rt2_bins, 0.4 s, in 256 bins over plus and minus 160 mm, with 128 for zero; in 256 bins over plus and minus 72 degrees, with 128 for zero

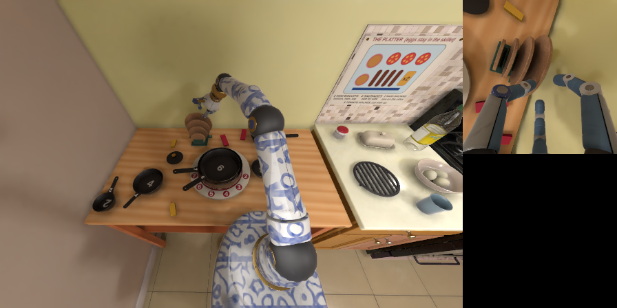R 723 296 183, 32 47 -82, 95 -17 28, 40, tips 0 -16 147, 29 17 146, -29 17 146. Base. Head 0 52. Camera 16 151 707, 62 0 -78, 0 -100 0

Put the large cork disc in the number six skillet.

0 131 135 116 128 129 128 184 128 128 128 128 128 128 128 128 128 128 128 128 128 128
